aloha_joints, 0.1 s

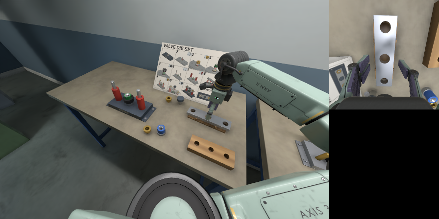R joints 78 108 -78 110 -69 94 -34, 644 -148 67, 0 1 -100, -93 36 0, 74. Torso joints 619. Base. Head 10 46. Camera 235 13 470, 69 12 -72, 17 -99 0
[1.362, 1.878, -1.366, 1.922, -1.207, 1.644, -0.596, 0.62, 0.619, 0.000, 0.000, 0.000, 0.171, 0.800]

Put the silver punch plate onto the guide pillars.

[1.363, 1.882, -1.382, 1.933, -1.217, 1.628, -0.591, 0.62, 0.619, 0.000, 0.000, 0.000, 0.172, 0.799]
